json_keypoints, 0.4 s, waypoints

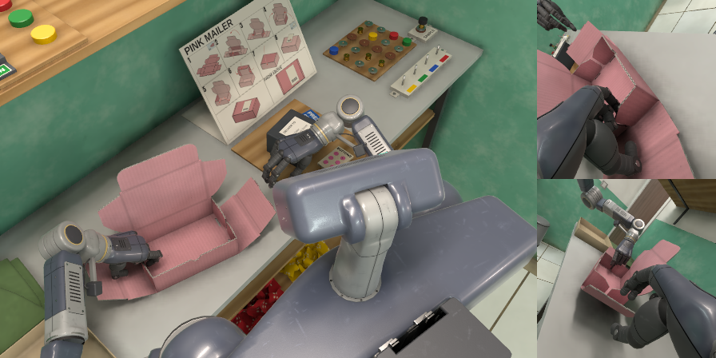R 462 -201 116, 5 50 -86, 9 86 50, 44, tips 15 17 124, 24 76 125, 6 77 125, -10 40 66, -22 39 59. L 497 183 29, 12 -2 -99, 18 98 0, 26, tips 16 -19 107, 16 -75 108, 6 -44 74, -10 -40 67, -22 -39 60. Base. Camera -184 289 1117, 52 -36 -78, -58 -81 -1
{"right": {"points": [455.8, -260.6, 219.7, 459.2, -228.2, 99.8, 465.0, -172.8, 132.3], "thumb": [15.3, 17.0, 124.0], "index": [23.7, 76.2, 125.4], "middle": [6.4, 76.7, 125.2], "ring": [-9.7, 40.3, 65.8], "little": [-21.6, 39.4, 59.3]}, "left": {"points": [482.9, 185.0, 147.8, 501.0, 205.2, 28.7, 492.6, 160.2, 28.6], "thumb": [16.0, -18.6, 106.7], "index": [16.2, -75.2, 107.6], "middle": [6.1, -43.7, 74.2], "ring": [-10.1, -40.0, 66.7], "little": [-21.6, -39.3, 59.9]}, "base": [0.0, 0.0, 0.000]}

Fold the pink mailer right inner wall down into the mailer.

{"right": {"points": [457.7, -260.7, 205.9, 460.9, -228.4, 86.0, 466.8, -172.9, 118.4], "thumb": [15.5, 16.8, 124.0], "index": [23.7, 75.8, 125.3], "middle": [6.3, 77.2, 125.1], "ring": [-9.7, 40.4, 65.6], "little": [-21.4, 39.4, 59.3]}, "left": {"points": [486.6, 184.9, 138.9, 502.4, 206.9, 19.8, 494.3, 162.1, 19.2], "thumb": [15.8, -17.8, 106.3], "index": [15.9, -75.2, 107.7], "middle": [6.1, -42.7, 76.1], "ring": [-10.0, -40.4, 68.2], "little": [-21.1, -39.3, 59.0]}, "base": [0.0, 0.2, 0.000]}
